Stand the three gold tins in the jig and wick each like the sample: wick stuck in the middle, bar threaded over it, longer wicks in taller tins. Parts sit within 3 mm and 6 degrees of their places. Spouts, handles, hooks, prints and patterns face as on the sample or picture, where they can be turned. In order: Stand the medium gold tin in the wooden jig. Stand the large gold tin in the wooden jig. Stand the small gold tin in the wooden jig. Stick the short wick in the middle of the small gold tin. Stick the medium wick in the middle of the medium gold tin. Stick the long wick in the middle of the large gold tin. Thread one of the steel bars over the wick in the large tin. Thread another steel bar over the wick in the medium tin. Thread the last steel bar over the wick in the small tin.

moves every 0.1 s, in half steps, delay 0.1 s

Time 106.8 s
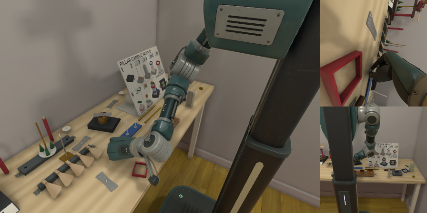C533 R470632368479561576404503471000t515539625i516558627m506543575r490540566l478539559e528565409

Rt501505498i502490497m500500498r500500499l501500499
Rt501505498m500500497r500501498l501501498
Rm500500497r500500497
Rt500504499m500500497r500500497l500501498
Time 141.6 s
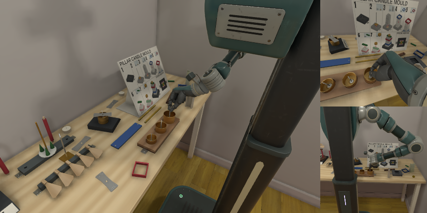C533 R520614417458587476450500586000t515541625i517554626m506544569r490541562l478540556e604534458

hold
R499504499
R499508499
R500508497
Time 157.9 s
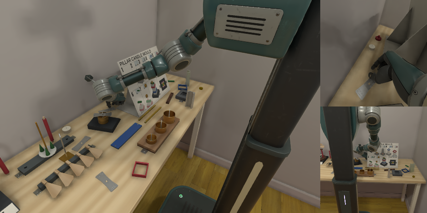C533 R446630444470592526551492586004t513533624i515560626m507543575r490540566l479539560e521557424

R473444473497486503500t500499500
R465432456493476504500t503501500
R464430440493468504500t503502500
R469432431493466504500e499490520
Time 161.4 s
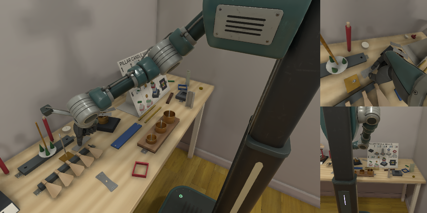C533 R432629375482597486479510597004t515533624i515560626m507543575r490540566l479539560e509553404

R500514500
R501512499
hold
Ri500501500
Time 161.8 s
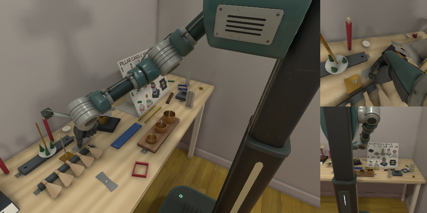C533 R432631375482597486479510597003t515533624i516559625m507543575r490540566l479539560e509553402

R501504499
hold
R504504499
R508504503
R514504509i499502500
R516502515
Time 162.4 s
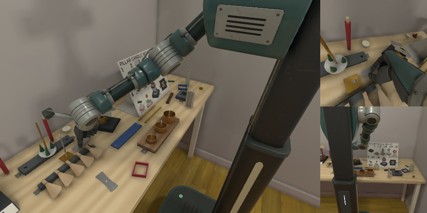C533 R432631375481597486478510597003t515533624i516558625m507543575r490540566l479539560e509553402

R519502518i499504501
R521502516
R521502514i499505502
R519502512
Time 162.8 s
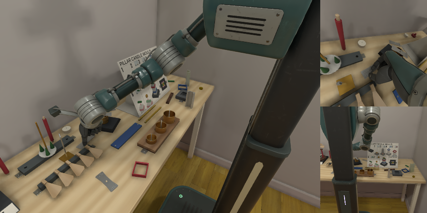C533 R436631378481597486478510597003t515533624i516559625m507543575r490540566l479539560e513555408

R519502509i499505501
R515504508
hold
Ri499505501
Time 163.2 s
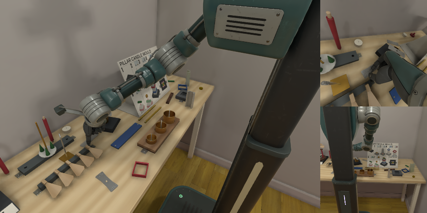C533 R438631380481597486478510597003t515533624i516559625m507543575r490540566l479539560e514556410

hold
R503500500
R501488501e493492510
R500472503501498499500
R498454504506490495500i500499500
R497446506509484492500i500497500
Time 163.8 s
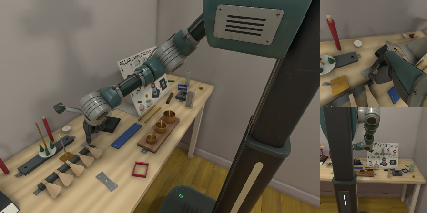C533 R438629380482597486478510597005t515533624i515564626m507543575r490540566l479539560e514555412

R497450506510482493500i500497499
R497462506509484495500
R500474506506488495500
R500484503504492496500
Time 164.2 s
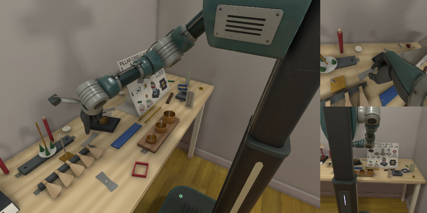C533 R438618382489599491466505594004t515533624i516560625m507543575r490540566l479539560e511551418

R500492500
hold
hold
hold
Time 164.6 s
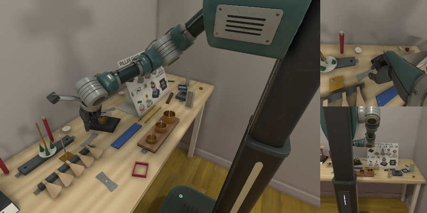C533 R437617382490599492464504593004t515533624i516560625m507543575r490540566l479539560e511551418

hold
Rt500495501i499507502
Rt500482503i499519503
Rt500472502i498527502
Rt501462498i499537497
R501498499t501473497i501527496
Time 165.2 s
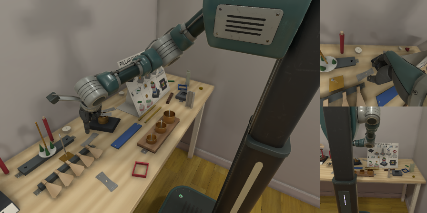C533 R437617382490599492464504593028t515517627i514578628m507543575r490540566l479539560e511551418

Rt500482496
hold
hold
Ri500501500
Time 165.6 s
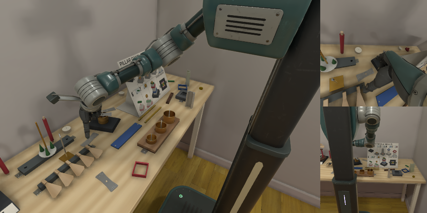C533 R438617382490599492464504593070t515489623i515605624m507543575r490540566l479539560e511551418

R501500499
hold
hold
R506480503t500504501i500499500
R509460510501498499500t500512501i500494501e497488527
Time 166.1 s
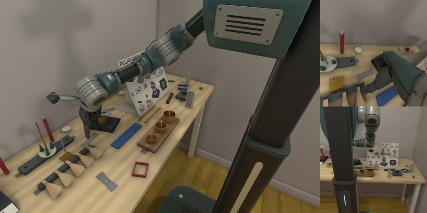C533 R438615383490599492464504593070t515489623i515603625m507543575r490540566l479539560e511551419

R510446523t500515501i500489501e497482541
R510446534503496497500t500514496i500491500
R508456547504494496500t500512490
R506470557503492494500t501512483i500493490
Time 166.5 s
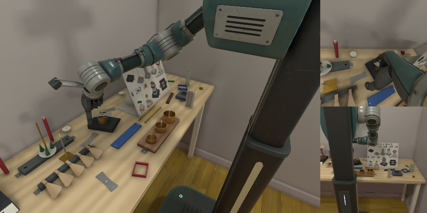C533 R440605390492600494461503592045t515507620i515591626m507543575r490540566l479539560e511547428

R503486562505492493500t501509486i500490485
R501494567506490492500t501511491i501489483
R501498567506490492500t500504497i501490490e511476544
R501500567507490493500t500505499i501492496
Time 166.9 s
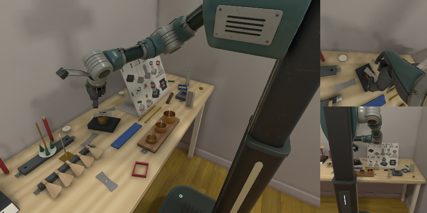C533 R440603402497600497456502590027t516519607i516578609m507543575r490540566l479539560e514545435

R500502565507488493500i500497499
R503506565506488492500t500499500
R502510564505490493500t500502500i500497499m500500498r500500499l500500499
R502518561506492495500t500501500i500498500m500500499r500500501l500499500
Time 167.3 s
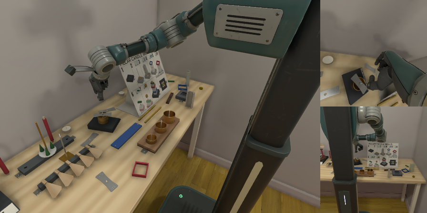C533 R441604419503600501448501585022t516521606i517573607m507543574r490540566l479539560e518540446

R503528554504494496500t500501500i500498500r500500499l500500499e513492520
R505536544t501500500m500500501r500500501l500500501e512496516
R506542536500498500500
R506548527
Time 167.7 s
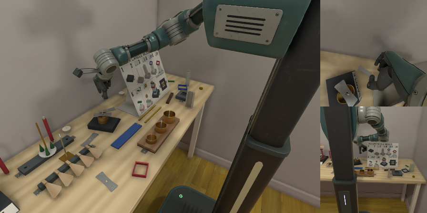C533 R441610429505600503445500584020t517522606i517571607m507543574r490540566l479539560e520539449

R506552524
R506552521l500500499
R506548516
R504540510
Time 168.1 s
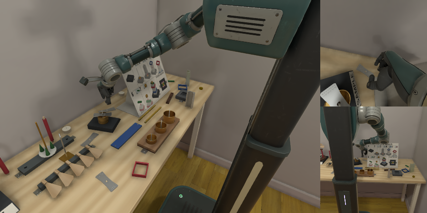C533 R442621434505600503445501583020t517522606i517571607m507543574r490540566l478539560e523542448

R503534506
R504528504
R503516503
R501504499
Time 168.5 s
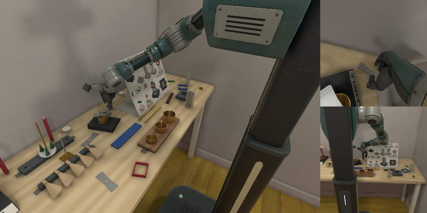C533 R443628436505600503445500583020t517522606i517571607m507543574r490540566l478539559e523545446

hold
hold
R501514501500500503500e497500497
R498530504498500504500
R498530504498500504500
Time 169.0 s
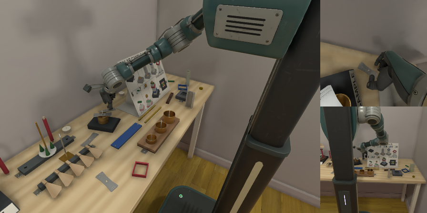C533 R443630436504600503445500583020t517522606i517571607m507543574r490540566l478539559e523545445

R500524500
R500518500499500501500
R500514497
hold
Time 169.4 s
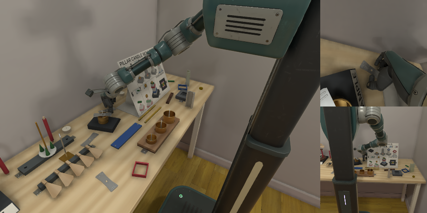C533 R443636437503600501445500583020t517522606i517571607m507543574r490540566l478539559e523547443

hold
Ri500501501
hold
Rt500503500i500498501
Rt500505500i500496500
Ri500495500
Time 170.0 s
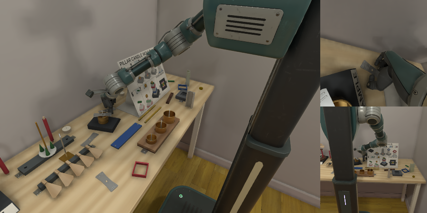C533 R443636437502600501445500584019t517523606i517570607m507543574r490540566l478539559e523547442

Rt500503500i500495500
Rt500502500i500496500
Ri500496501
Rt500502500i500496501
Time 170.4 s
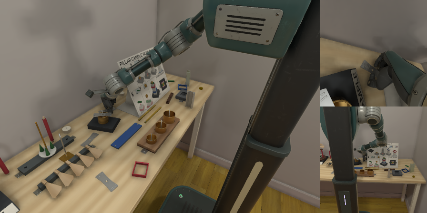C533 R443636437502600501445500584011t517528606i518565607m507543574r490540566l478539559e523547442

Rt500503500i500496501
Rt500504500i500495500
R501502499t500501499i500498499r500500499
Rt501503498i501496498m500500497r500500497l501501498
hold
Rm500500497r500500497l501501497
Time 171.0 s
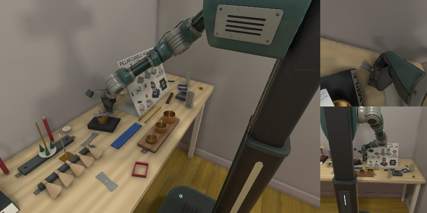C533 R443636437502600501445500584009t518529607i518563608m507544572r490540564l479540558e523547442

Rt500503498m500500497r500500497
hold
Rm500500497r500500497l500500498
hold
Rm500500497r500500497l500500498
R501494499
